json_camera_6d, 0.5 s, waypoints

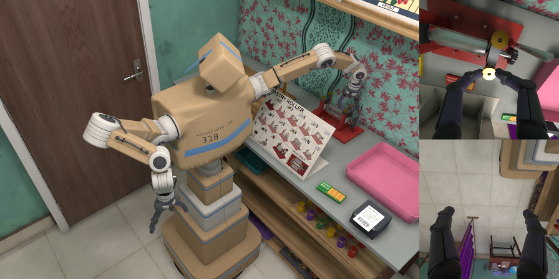R -150 298 1303, 1 72 69, 80 -42 42, 126, tips 0 -74 146, 0 74 147. L 721 -157 1852, 1 72 69, 81 40 -43, 18, tips 0 17 145, 0 -17 146. Base. Camera 1345, -2 -72 -69
{"right": {"position": [-0.150, 0.298, 1.303], "rotation": [-0.597, -0.551, 0.583, 0.802, -0.423, 0.422], "gripper": 0.126, "thumb": [0.000, -0.074, 0.146], "index": [0.000, 0.074, 0.147]}, "left": {"position": [0.721, -0.157, 1.852], "rotation": [0.588, -0.565, 0.578, 0.809, 0.402, -0.429], "gripper": 0.018, "thumb": [0.000, 0.017, 0.145], "index": [0.000, -0.017, 0.146]}, "base": [0.000, 0.000, 0.000]}

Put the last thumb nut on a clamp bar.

{"right": {"position": [-0.150, 0.298, 1.303], "rotation": [-0.597, -0.551, 0.583, 0.802, -0.423, 0.422], "gripper": 0.126, "thumb": [0.000, -0.074, 0.146], "index": [0.000, 0.074, 0.147]}, "left": {"position": [0.721, -0.157, 1.852], "rotation": [0.981, 0.125, -0.146, -0.192, 0.687, -0.701], "gripper": 0.003, "thumb": [0.000, -0.014, 0.126], "index": [0.000, 0.029, 0.116]}, "base": [0.000, 0.000, 0.000]}
